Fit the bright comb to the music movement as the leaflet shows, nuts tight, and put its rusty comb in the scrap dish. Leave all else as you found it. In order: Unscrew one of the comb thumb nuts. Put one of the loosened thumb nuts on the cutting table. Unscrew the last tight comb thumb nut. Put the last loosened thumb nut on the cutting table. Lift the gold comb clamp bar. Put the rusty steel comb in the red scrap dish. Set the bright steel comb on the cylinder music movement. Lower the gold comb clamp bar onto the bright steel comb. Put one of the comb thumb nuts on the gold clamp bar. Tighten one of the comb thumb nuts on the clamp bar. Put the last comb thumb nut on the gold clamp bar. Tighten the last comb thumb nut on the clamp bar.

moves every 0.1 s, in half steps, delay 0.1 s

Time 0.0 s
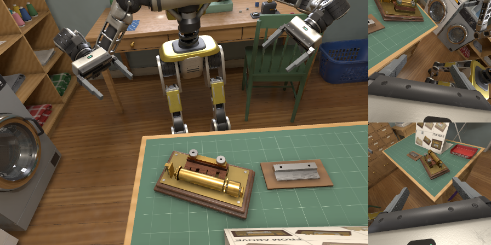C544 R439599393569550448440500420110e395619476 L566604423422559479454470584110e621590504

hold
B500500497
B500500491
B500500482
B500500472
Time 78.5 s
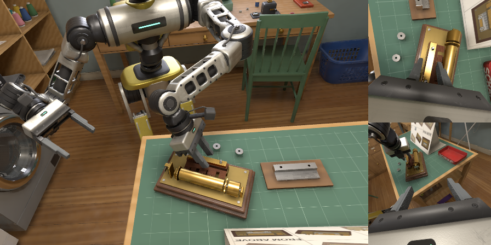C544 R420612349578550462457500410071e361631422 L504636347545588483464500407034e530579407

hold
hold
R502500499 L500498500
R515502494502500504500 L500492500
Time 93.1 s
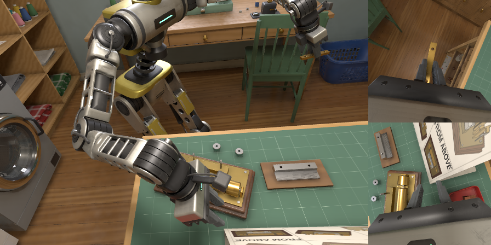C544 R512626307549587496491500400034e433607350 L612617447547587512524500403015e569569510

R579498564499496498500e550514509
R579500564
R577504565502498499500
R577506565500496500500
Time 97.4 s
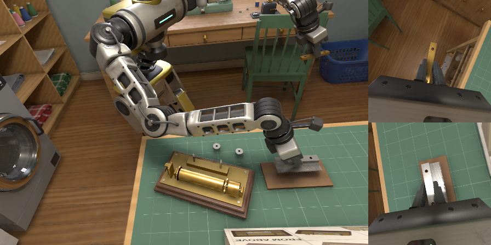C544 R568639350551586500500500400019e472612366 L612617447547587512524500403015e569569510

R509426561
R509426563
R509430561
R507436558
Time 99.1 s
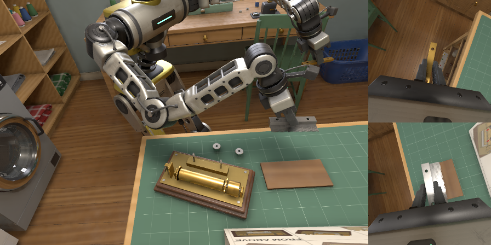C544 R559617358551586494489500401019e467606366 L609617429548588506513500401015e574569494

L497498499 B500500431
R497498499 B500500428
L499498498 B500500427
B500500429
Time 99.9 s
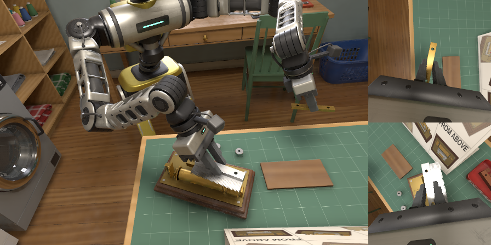C544 R504617324544586474449500414019e424606370 L578617369547587487472500404015e573569443

B500500470
R503496503 L502498504 B500500483
R505496502 L502498506
hold
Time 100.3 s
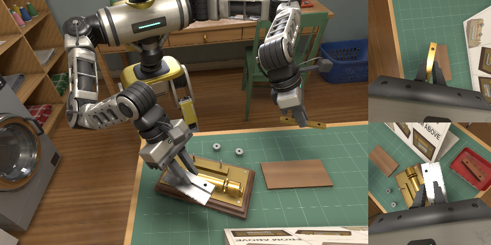C544 R493617321542586471443500418019e418606372 L570617360545587483464500407015e571569436

hold
hold
R503500512500498500500
R509504527500494500500
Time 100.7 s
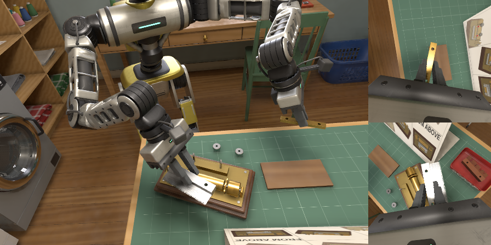C544 R493617321542586471443500418019e418606372 L570617360545587483465500407015e572569437

R518508549500486500500
R525512565500482500500
R530516576500480500500
R531518578500480500500
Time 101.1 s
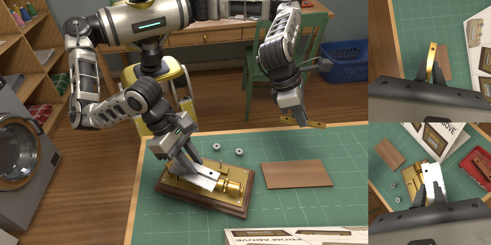C544 R497619331544586475450500413019e418609374 L570617360545587483465500407015e572569437

R526518567500482500500
R521516550499486498500
R512516529499492498500
R504514514
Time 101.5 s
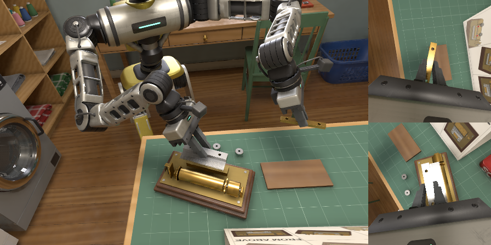C544 R503623345547586480462500407019e419614377 L570617360545587483465500407015e572569437

R500512504
R500506500
hold
hold
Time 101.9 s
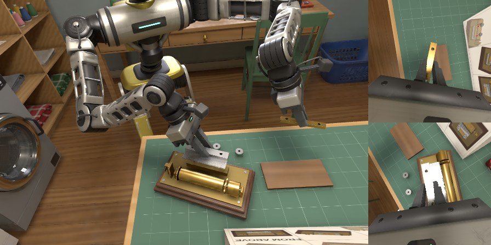C544 R504626347548586481463500407019e419616378 L570617360545587483464500407015e572569437

hold
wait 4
R500500500e506504504
R500504500502498499500
R498508501
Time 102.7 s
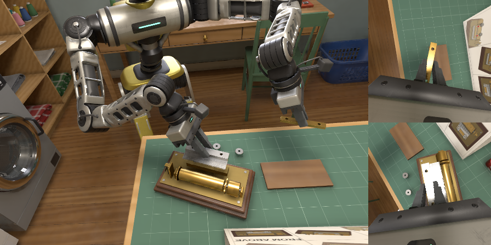C544 R504627347548586482464500407019e420616378 L570617360545587483464500407015e572569437

R498508501
R498508501
R498508501
R500508500
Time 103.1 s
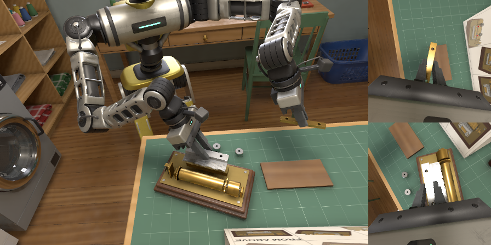C544 R504629347548586482464501407019e419617379 L570617360545587483464500407015e572569437

R500508500
R501508502
R498508501
R498508501
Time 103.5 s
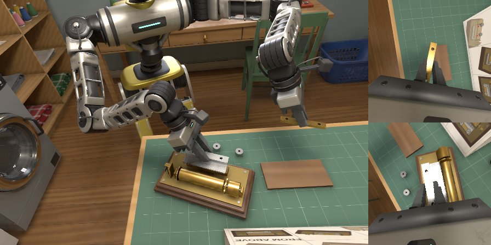C544 R504631347548586482464500407019e418618379 L570617360545587483464500407015e572569437

R500508500
R501508502
R501508502
R498508501
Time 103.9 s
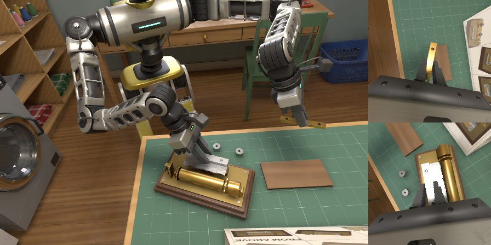C544 R504634347548586482464501407019e418619380 L570617360545587483464500407015e572569437

R497508499
R500508500
R500508500
R501508502
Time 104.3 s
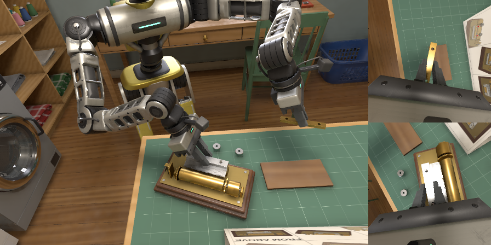C544 R504636347548586482464501407019e417620381 L570617360545587483464500407015e572569437

R498508501
R498508501
R500508500
R500504500
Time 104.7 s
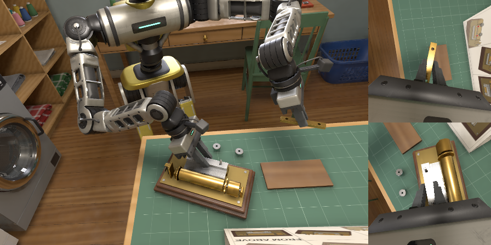C544 R504638347548586482464501407019e417621381 L570617360545587483464500407015e572569437

hold
hold
R500498500
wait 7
R500500500500500500515
hold
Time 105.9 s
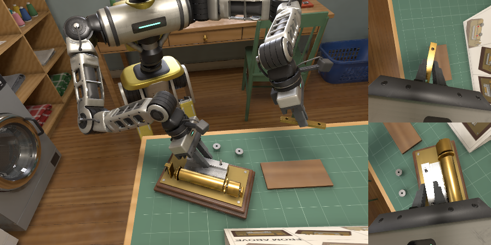C544 R504638347548586482464501407019e417621381 L570617360545587483464500407015e572569437

hold
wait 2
R500494500
R498488501 L496500500
R493476499 L484500498
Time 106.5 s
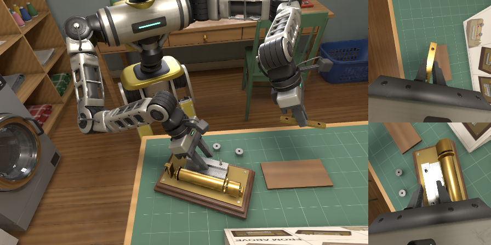C544 R504637347548586482464501407034e417620381 L570617360545587483465500406015e572569437

R482468493500502500500 L467502494
R461468484 L442506486
R439472474501504502500 L419508482
R423476467501504502500 L405508481
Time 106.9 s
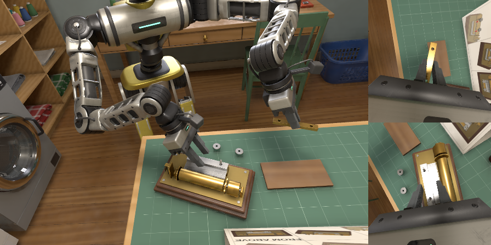C544 R500632345548586482463500407034e414619379 L563618359545587483465500407015e569570433

R413480465500504500500e440498497 L402510479
R411482464500504500500e439498500 L401510477
R411482464501504502500e439492500 L400510479
R410482462501506502500e441488499 L400510479
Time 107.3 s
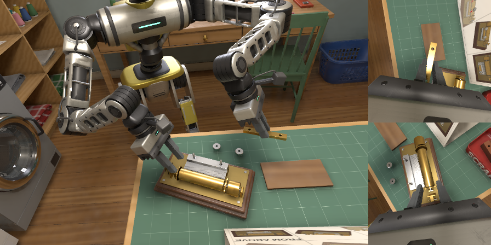C544 R478626337547586480460500408034e398617378 L539621354545587483465500406015e555571419

R410482462500506500500e442488501 L402510479
R411482464500504500500e443486504 L402510479
R411482464501504502500e446484506 L404510480500502500500
R411482464501506502500e448482507 L417510483
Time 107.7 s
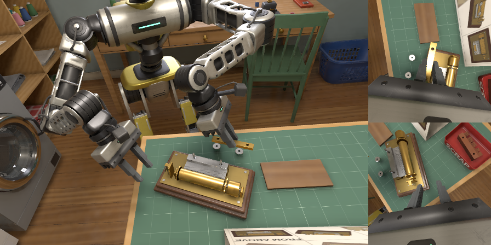C544 R461623330546586478457500410034e388615378 L519623350545587483465500406015e544572412

R413482463500506500500e451482508 L434514487
R416482466500504500500e457482507 L459516491
R427484470500504500500 L482516494
R448488479 L495512498
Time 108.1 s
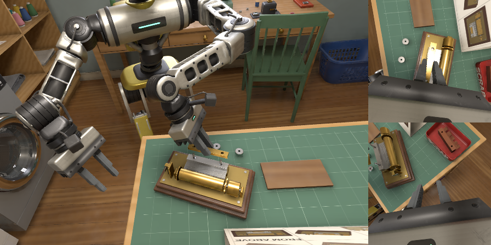C544 R439618321545586477453500412034e375610381 L504626347545587483464500407015e531575407

R466494486501502502500 L500508500
R484496494
hold
L500500500
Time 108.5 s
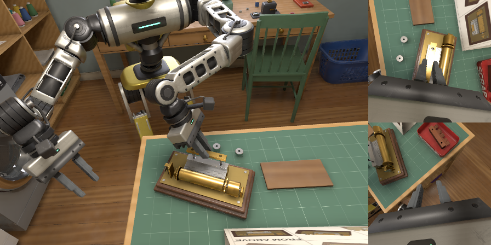C544 R433617319544587477452500412034e373608381 L504628347545587483464500407015e530575407

hold
hold
R500500500 L501504502
L501508502501498502500
L500510500
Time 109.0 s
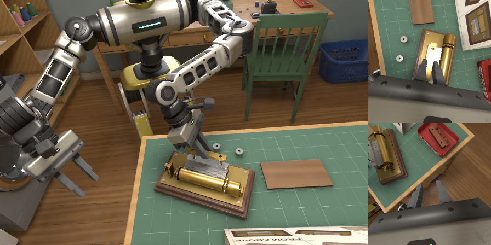C544 R433617319544587476452500412034e373608381 L504629347545588483464500407015e531576407

L500510500
L500510500
L500510500
L500510500
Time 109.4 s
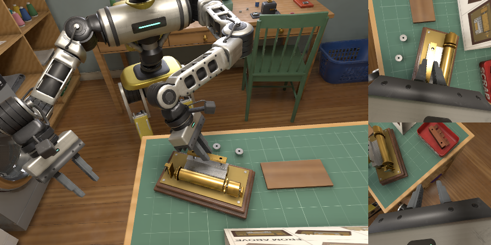C544 R433617319544587476452500412034e373608381 L504631347545588483465500406015e530577407

L500510500
L500510500
L500510500
L500510500
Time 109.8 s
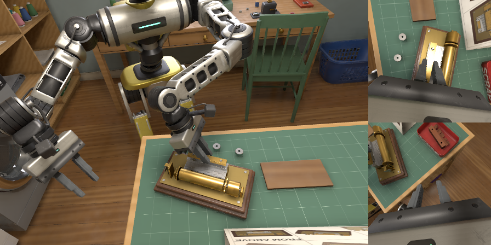C544 R433617319544587476452500412034e373608381 L504634347545588483465500406015e530578407

L500510500
L498510501
L498508501
L500504500
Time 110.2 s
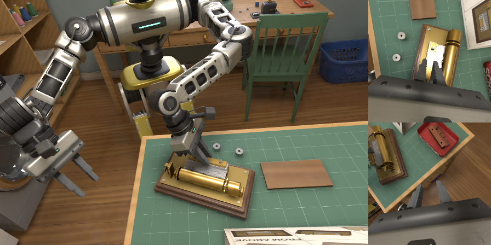C544 R433617319544587476452500412034e373608381 L504636347545588483465500406015e530579407

hold
L500504500500500500500
hold
L500500500
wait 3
L500500500500500500519
hold
hold
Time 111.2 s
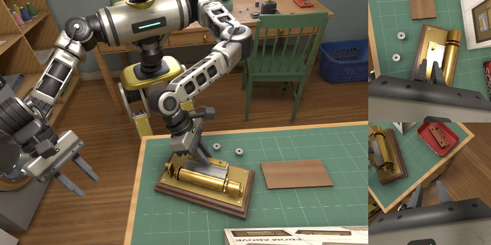C544 R433617319544587476452500412034e373608381 L504636347545588483465500406027e530579407

hold
hold
L500496500
L500490500
L502476506499498503500
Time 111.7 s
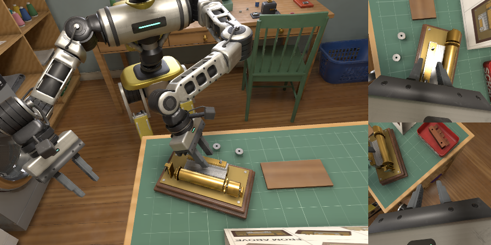C544 R433617319544587476452500412034e373608381 L504635347545588483465500406034e530579407

L505466511499492507500
L512464528497482519500
L516472548497472529500
L523492564499462538500
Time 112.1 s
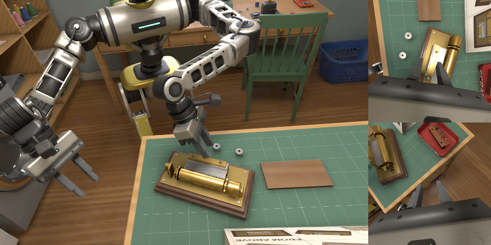C544 R433617319544587476452500412034e373608381 L506628353535593486477494403034e540577410

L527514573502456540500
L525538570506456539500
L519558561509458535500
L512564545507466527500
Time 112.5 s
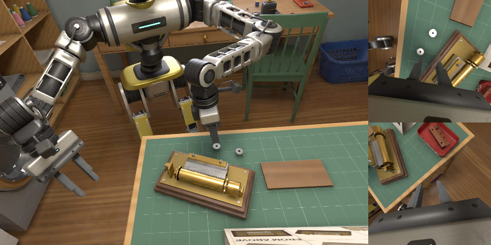C544 R433617319544587476452500412034e373608381 L511633366512599495507494400034e553583418

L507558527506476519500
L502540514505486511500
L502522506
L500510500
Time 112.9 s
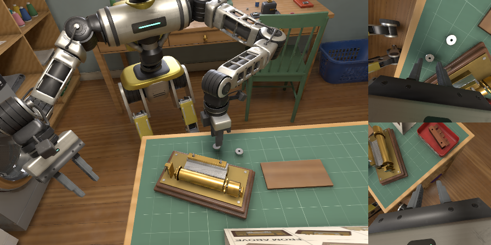C544 R433617319544587476452500412034e373608381 L512644372500600500524500403034e560592426

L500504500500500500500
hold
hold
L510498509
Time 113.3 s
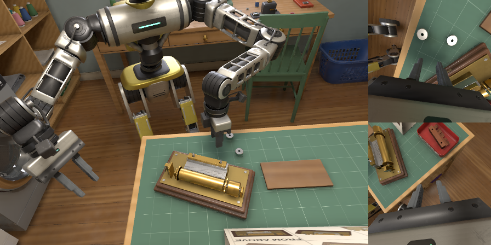C544 R433617319544587476452500412034e373608381 L513644372500600500524500403034e560592426

L521496519
L536492533
L547492543
L544498542
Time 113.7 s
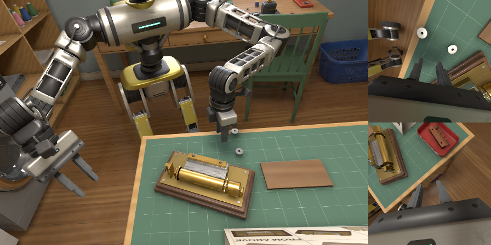C544 R433617319544587476452500412034e373608381 L520643378500600500524500403034e567591433

L533504532
L520506517
L509506505
L501504502
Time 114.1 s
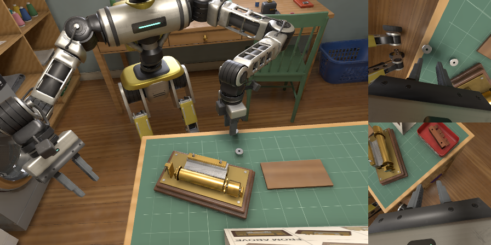C544 R433617319544587476452500412034e373608381 L525644383500600500524500403034e571592439

L500502500
hold
hold
L508498508
L515494515
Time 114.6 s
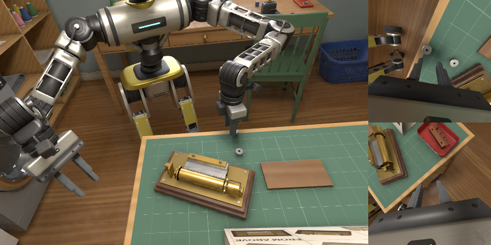C544 R433617319544587476452500412034e373608381 L525644383500600500524500403034e571592439

L521496519
L521500519
L514504513
L507506506
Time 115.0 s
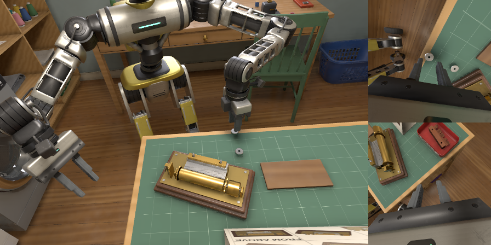C544 R433617319544587476452500412034e373608381 L530644387500600500524500403034e574591443

hold
hold
hold
L499510498500500500508
L499522498
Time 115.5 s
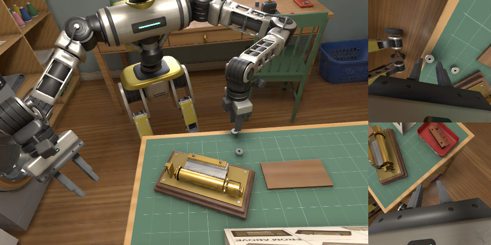C544 R433617319544587476452500412034e373608381 L530645387500600500524500403035e574592444

L500536500
L501542502
L500532500
L500516500
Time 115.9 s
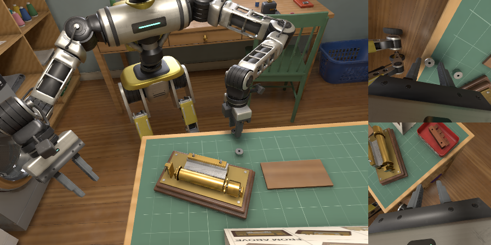C544 R433617319544587476452500412034e373608381 L530652387500600500524500403042e573595445

L500508500
L500502500
hold
hold
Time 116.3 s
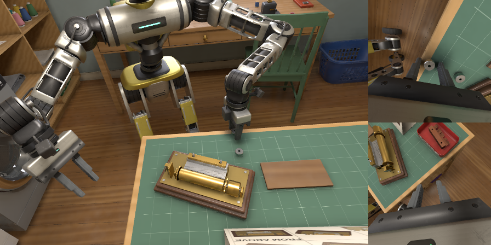C544 R433617319544587476452500412034e373608381 L530654387500600500524500403042e573595445

L500500500500500500471
hold
hold
hold
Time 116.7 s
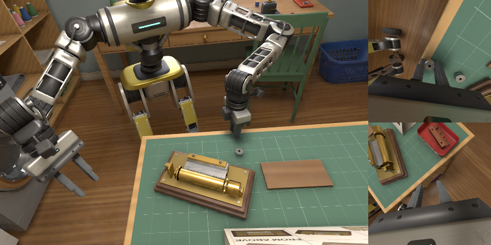C544 R433617319544587476452500412034e373608381 L530654387500600500524500403024e573595445

L500496500
L500488500
L498472496500498500500
L497454493500494500500
L492438482500486500500
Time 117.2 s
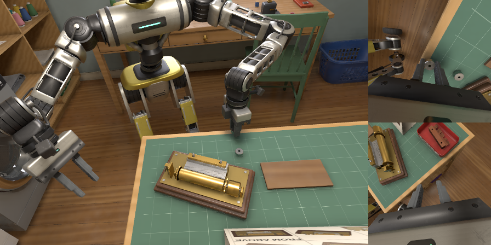C544 R433617319544587476452500412034e373608381 L530651387500600500524500403024e573594445

L488426466500480500500
L481426449500474500500e476466447
L475434435500470500500e465466437
L469448422500470500500
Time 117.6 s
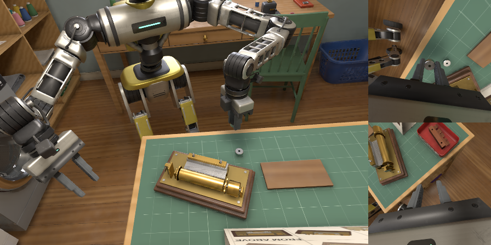C544 R433617319544587476452500412034e373608381 L526634378500600500541500409024e568586433

L468462414500470500500
L465472408500470500500
L464482405498468501500
L465494413497470499500
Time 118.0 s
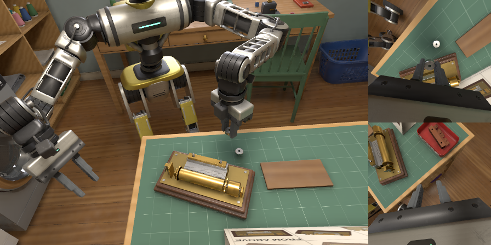C544 R433617319544587476452500412034e373608381 L520626361500600501559501419024e557583421

L471502426497476499500
L481508445497482499500
L491514469497490499500
L496516486
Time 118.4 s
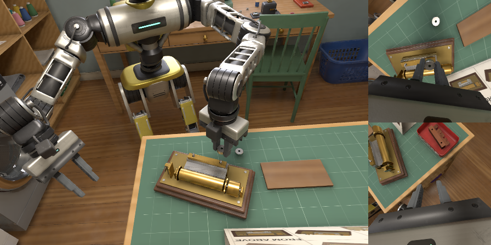C544 R433617319544587476452500412034e373608381 L513626344500600501574501432024e540580410

L500514496500498500500
hold
L500504500
hold
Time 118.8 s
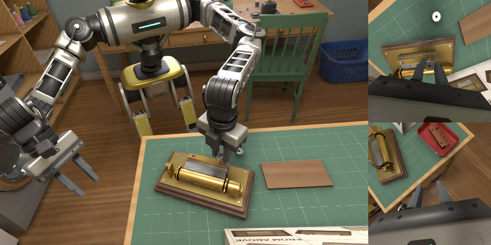C544 R433617319544587476452500412034e373608381 L513629343500600500575500433024e539581410

hold
hold
L500500500500498500500
L501504502500492500500
L501508502500492500500
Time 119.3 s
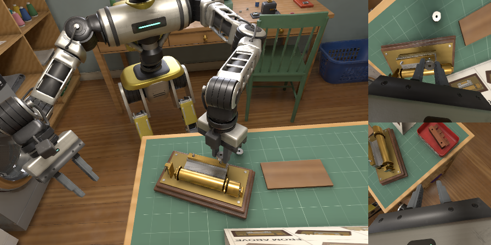C544 R433617319544587476452500412034e373608381 L513629343500600500576500435024e539581410

L500508500
L500508500
L500510500
L500510500
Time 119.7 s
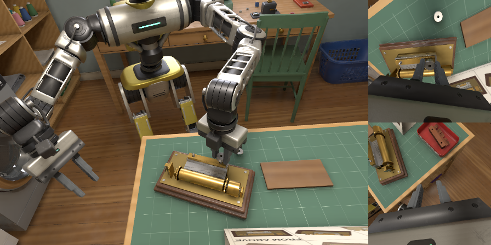C544 R433617319544587476452500412034e373608381 L513631344500600500577500437024e539582410

L500508500
L500508500
L500508500
L500506500
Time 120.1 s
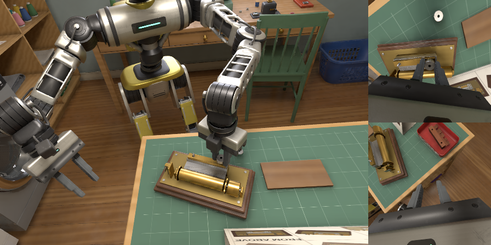C544 R433617319544587476452500412034e373608381 L513633344500600500577500437024e539583410

L500504500500498500500
hold
hold
L500504500500550500500
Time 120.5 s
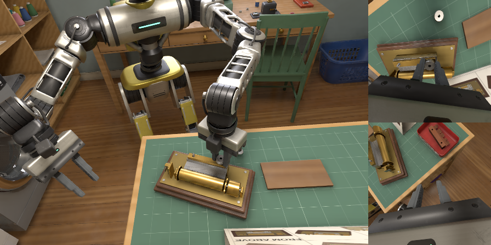C544 R433617319544587476452500412034e373608381 L513633344500600500578500437024e539583410

L500504500500600500500
L500504500500616500500
L500504500500618500500
L500504500500618500500
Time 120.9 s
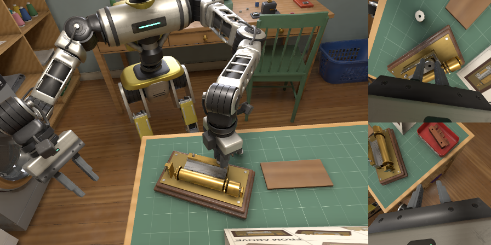C544 R433617319544587476452500412034e373608381 L513633344500600500530500404024e539582410

L500504500500618500500
L500504500500618500500
L500504500500618500500
L500504500500618500500
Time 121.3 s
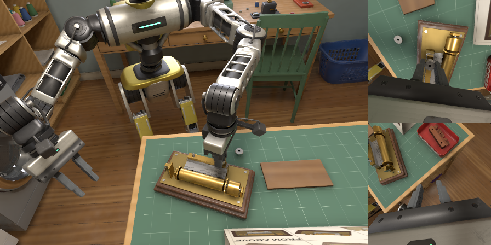C544 R433617319544587476452500412034e373608381 L513633344500600500435500424024e540581410

L500504500500618500500
L500504500500618500500
L500504500500618500500
L500504500500618500500
